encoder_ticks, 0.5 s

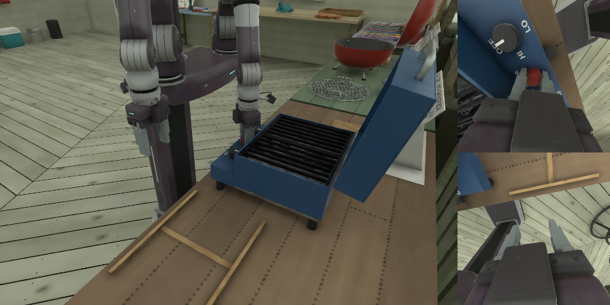R joints 56 4 30 127 1 20 -57, 199 -397 216, 0 1 -100, 0 -100 -1, 60. L joints -49 37 29 90 0 24 -80, 319 -114 116, 0 0 -100, -77 63 0, 29. Torso joints 729. Base. Camera 674 -804 594, -43 70 -56, 85 52 0
2691,2094,2385,3492,2054,2274,1401,60,1486,2471,2375,3071,2049,2324,1136,29,729,0,0,2048

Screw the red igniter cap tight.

2691,2094,2386,3491,2054,2274,1401,60,1488,2466,2381,3067,2056,2324,464,0,730,0,0,2048
